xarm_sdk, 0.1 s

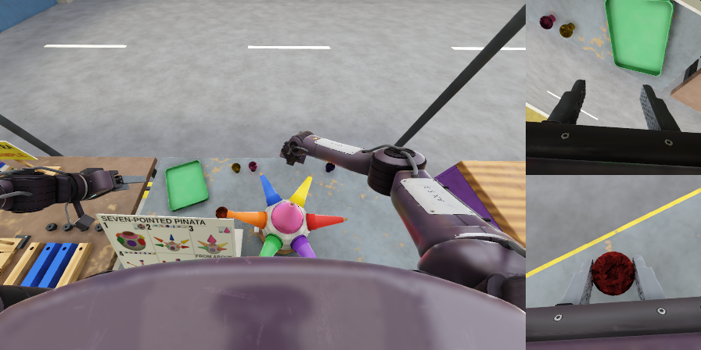R 669 -155 866, 53 -22 -82, -38 -92 0, 43. L 396 405 1087, 55 -26 -80, -14 91 -39, 62. Base. Head 0 57. Camera 126 3 1558, 54 0 -84, 0 -100 0
right.set_servo_cartesian([669.0, -155.0, 866.1, -180.0, -34.8, -22.6])
right.set_gripper_position(332)
left.set_servo_cartesian([395.6, 404.9, 1086.8, -153.9, 27.6, -158.5])
left.set_gripper_position(480)
base.move(0.0, 0.0, 0.0)
head.move(-0.1, 57.4)

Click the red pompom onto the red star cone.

right.set_servo_cartesian([649.6, -170.3, 921.7, -180.1, -34.7, -22.7])
right.set_gripper_position(289)
left.set_servo_cartesian([395.2, 404.5, 1087.1, -153.9, 27.6, -158.5])
base.move(-0.2, 0.1, 0.0)
